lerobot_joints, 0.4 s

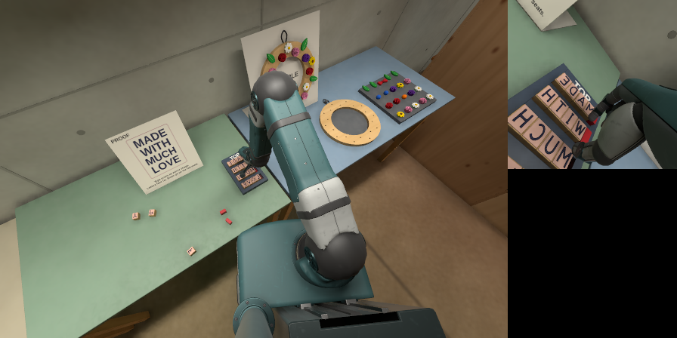R joints -17 62 113 -33 -15, 535 152 64, 8 -14 -99, 88 48 0, 24, tips 15 20 124, 15 75 126, 7 43 73. Torso joints 831. Base. Camera 6 167 945, 48 -4 -87, -8 -100 0
{"j1.pos": -17.1, "j2.pos": 61.9, "j3.pos": 113.4, "j4.pos": -33.3, "j5.pos": -14.9, "grip.pos": 25, "thumb_x.pos": 14.9, "thumb_y.pos": 20.1, "thumb_z.pos": 124.3, "index_x.pos": 14.8, "index_y.pos": 74.5, "index_z.pos": 125.8, "middle_x.pos": 6.7, "middle_y.pos": 43.2, "middle_z.pos": 72.7, "t1.pos": 831.3, "forward.pos": 0.0, "left.pos": 0.0, "turn_left.pos": 0.0}

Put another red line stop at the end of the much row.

{"j1.pos": -27.9, "j2.pos": 60.1, "j3.pos": 124.3, "j4.pos": -42.0, "j5.pos": -8.4, "grip.pos": 25, "thumb_x.pos": 15.0, "thumb_y.pos": 19.6, "thumb_z.pos": 124.3, "index_x.pos": 14.9, "index_y.pos": 74.8, "index_z.pos": 125.8, "middle_x.pos": 5.7, "middle_y.pos": 43.4, "middle_z.pos": 73.7, "t1.pos": 831.2, "forward.pos": 0.0, "left.pos": 0.0, "turn_left.pos": 0.0}
